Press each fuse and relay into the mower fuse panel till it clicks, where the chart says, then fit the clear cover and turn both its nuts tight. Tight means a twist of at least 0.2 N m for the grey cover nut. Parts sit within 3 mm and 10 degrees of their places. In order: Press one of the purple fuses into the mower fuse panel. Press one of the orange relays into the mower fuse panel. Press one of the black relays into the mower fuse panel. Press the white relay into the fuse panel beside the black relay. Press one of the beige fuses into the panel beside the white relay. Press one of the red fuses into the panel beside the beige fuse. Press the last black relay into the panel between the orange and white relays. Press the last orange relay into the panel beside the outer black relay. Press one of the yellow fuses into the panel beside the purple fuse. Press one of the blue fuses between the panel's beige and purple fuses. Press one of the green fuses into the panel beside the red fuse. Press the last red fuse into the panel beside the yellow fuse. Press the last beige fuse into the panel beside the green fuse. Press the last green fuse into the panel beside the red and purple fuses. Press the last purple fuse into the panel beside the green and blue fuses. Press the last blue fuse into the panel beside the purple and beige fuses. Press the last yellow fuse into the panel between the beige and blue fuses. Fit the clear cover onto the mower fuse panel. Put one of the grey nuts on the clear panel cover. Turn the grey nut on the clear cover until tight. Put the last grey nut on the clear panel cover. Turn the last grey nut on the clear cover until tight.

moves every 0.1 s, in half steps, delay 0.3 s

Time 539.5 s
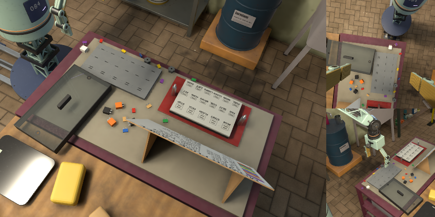C560 R447663427500600500545500590176e386497486

hold
R500504500
R500514500e500514500
R500526500e499528502
R500540500e499540502
R500548500e503544499
R500556500e507548494
R500552500e503546497
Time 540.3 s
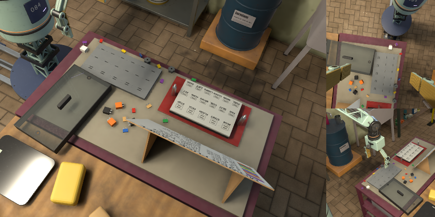C560 R447666427500600500545500590176e386500486

R500544500e500544500
R500542500e497542501
R500542500e500542500
R500540500e499542502
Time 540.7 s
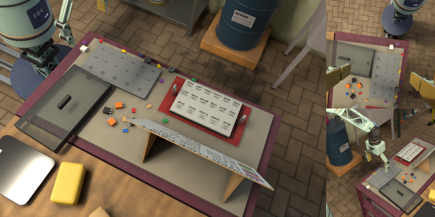C560 R447678427500600500545500590176e387512485

R500540500e497542501
R500540500e499544502
R500544500e500544500
R500542500e500544500
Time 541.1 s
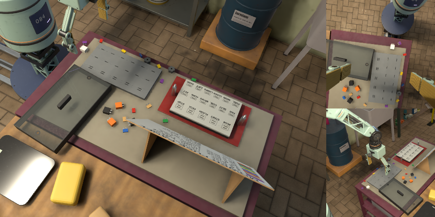C560 R447687427500600500545500590176e387520486

R500542500e500542500
R500542500e500542500
R500538500e497542503
R500526500e493536508
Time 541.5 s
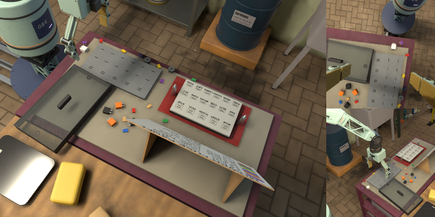C560 R447695427500600500545500590176e387529486

R500510500
hold
hold
hold
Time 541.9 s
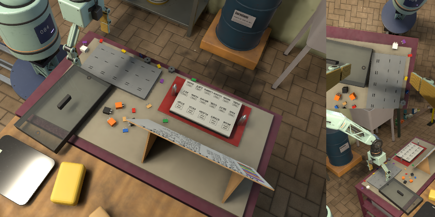C560 R447702427500600500545500590176e386536487

hold
R497504507500506500500
R492508519500514500460
R483514536500524500460
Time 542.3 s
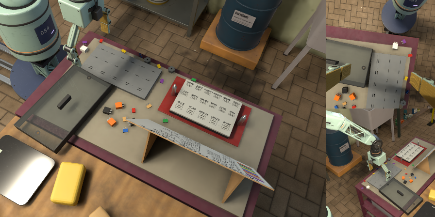C560 R447702427500600500545500590176e386536486

R475520550500534500460
R470526563500544500460
R468528569500548500460
R466528573502550501460
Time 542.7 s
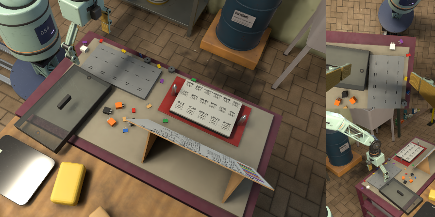C560 R445704432500600500555500583163e384535489

R465528574502550501460
R465528574503550499460
R466528573503550499460
R468530567503546499460
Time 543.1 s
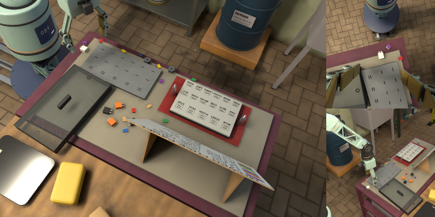C560 R438710446500600499581501559119e382533495

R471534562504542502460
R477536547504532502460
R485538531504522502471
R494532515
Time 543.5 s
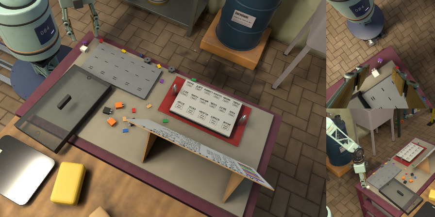C560 R432716461500600498596500528061e381532500

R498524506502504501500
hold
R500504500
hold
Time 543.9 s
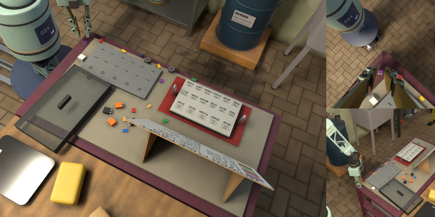C560 R429723466500600499599500515025e386533498

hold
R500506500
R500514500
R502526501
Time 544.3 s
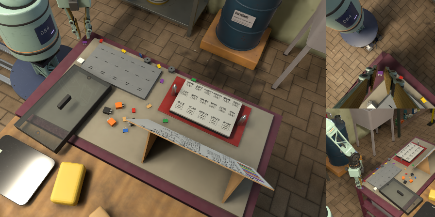C560 R429724466500600500599500514025e387534497

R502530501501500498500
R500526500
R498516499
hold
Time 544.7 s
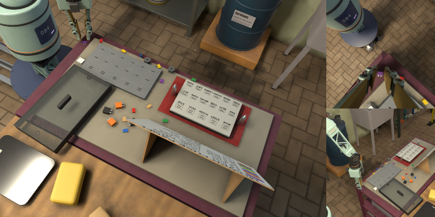C560 R429728467500600500599500515025e391536494

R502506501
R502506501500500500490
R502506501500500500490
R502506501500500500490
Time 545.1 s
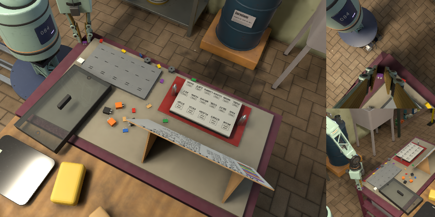C560 R429730466500600500599500515025e392536493

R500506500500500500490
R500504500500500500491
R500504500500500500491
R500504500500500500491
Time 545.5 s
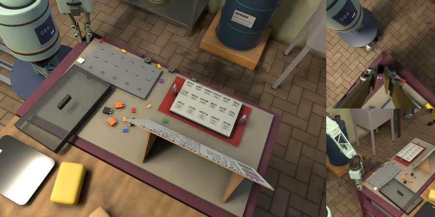C560 R429730467500600500599500515018e393536493

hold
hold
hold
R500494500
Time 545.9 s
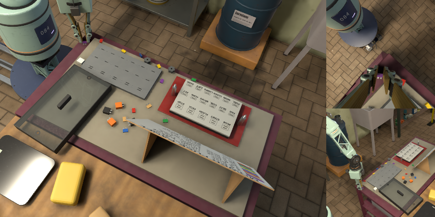C560 R429730467500600500599500515017e393536493

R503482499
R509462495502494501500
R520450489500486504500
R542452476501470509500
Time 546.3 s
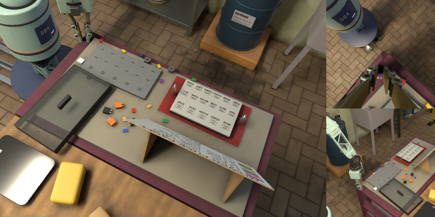C560 R429729467500600500599500515017e391536494

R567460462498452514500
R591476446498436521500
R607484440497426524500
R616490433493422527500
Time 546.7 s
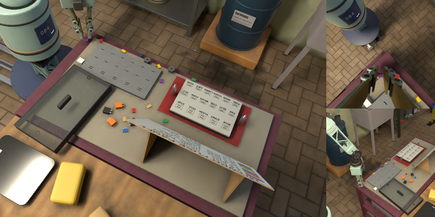C560 R435720463496600500596503529017e390534497

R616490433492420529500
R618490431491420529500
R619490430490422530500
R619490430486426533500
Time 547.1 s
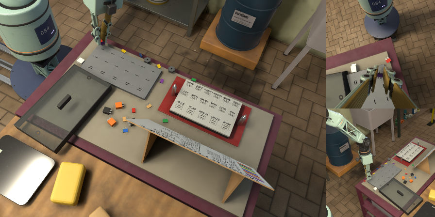C560 R456716450480598493566519572017e411544492

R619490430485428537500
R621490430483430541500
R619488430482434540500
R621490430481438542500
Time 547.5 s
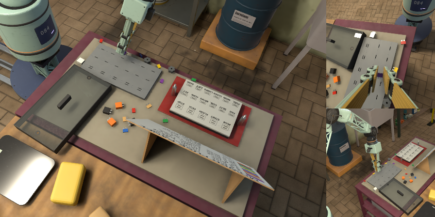C560 R480713436465590475515531594017e434557491

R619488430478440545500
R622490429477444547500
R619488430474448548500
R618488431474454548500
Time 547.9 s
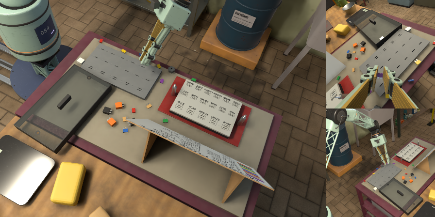C560 R504711422456576452464534587017e456576492

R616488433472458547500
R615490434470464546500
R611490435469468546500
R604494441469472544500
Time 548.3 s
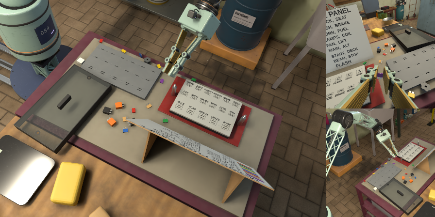C560 R528708408453554430429524566017e475599492

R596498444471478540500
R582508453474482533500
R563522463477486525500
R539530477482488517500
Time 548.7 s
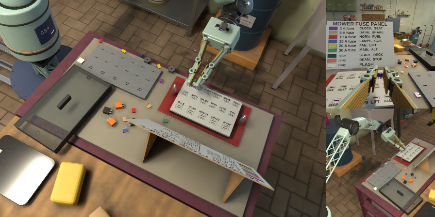C560 R549706395453529416414508551017e490628491

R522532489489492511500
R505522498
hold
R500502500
